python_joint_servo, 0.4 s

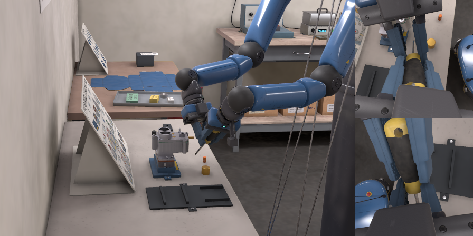R joints -15 24 64 41 -79 -80, 560 63 153, 0 66 -75, 100 0 0, 24. L joints 3 21 72 45 -94 -112, 560 86 177, 0 -71 -71, -93 26 -26, 31. Torso joints 840. Base. Camera 1401 1511 746, -43 -85 -30, -89 45 2
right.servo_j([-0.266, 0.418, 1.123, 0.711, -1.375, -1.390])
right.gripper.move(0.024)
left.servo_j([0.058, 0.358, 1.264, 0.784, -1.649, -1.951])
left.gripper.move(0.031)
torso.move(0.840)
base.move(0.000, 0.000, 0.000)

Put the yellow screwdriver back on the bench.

right.servo_j([-0.265, 0.418, 1.123, 0.713, -1.377, -1.392])
right.gripper.move(0.000)
left.servo_j([0.059, 0.361, 1.257, 0.786, -1.647, -1.955])
left.gripper.move(0.050)
